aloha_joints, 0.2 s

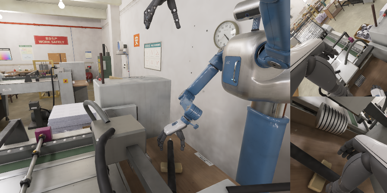R joints 37 9 -78 100 2 -96 84, 577 130 1131, -1 -2 -100, 99 -12 -1, 110, tips 21 1 177, 30 132 178, 6 132 178, -18 133 173, -39 134 152. L joints 125 38 -82 104 90 -97 66, 652 123 1867, 0 0 -100, -100 0 0, 136, tips 21 16 175, 30 -148 177, 6 -149 178, -18 -150 173, -40 -147 146. Torso joints 819. Camera 785 1017 1725, -4 -96 -27, -100 4 -1
[2.184, 0.670, -1.423, 1.816, 1.574, -1.701, 1.144, 1.00, 0.021, 0.016, 0.175, 0.030, -0.148, 0.177, 0.006, -0.149, 0.178, -0.018, -0.150, 0.173, -0.040, -0.147, 0.146, 0.654, 0.164, -1.369, 1.746, 0.030, -1.675, 1.461, 0.81, 0.021, 0.001, 0.177, 0.030, 0.132, 0.178, 0.006, 0.132, 0.178, -0.018, 0.133, 0.173, -0.039, 0.134, 0.152, 0.819]

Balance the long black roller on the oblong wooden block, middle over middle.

[2.185, 0.669, -1.423, 1.814, 1.574, -1.702, 1.143, 1.00, 0.021, 0.016, 0.175, 0.030, -0.148, 0.177, 0.006, -0.149, 0.178, -0.018, -0.150, 0.173, -0.040, -0.147, 0.146, 0.661, 0.162, -1.365, 1.753, 0.041, -1.689, 1.455, 0.81, 0.021, 0.002, 0.177, 0.030, 0.133, 0.178, 0.006, 0.131, 0.178, -0.018, 0.132, 0.173, -0.039, 0.134, 0.152, 0.818]
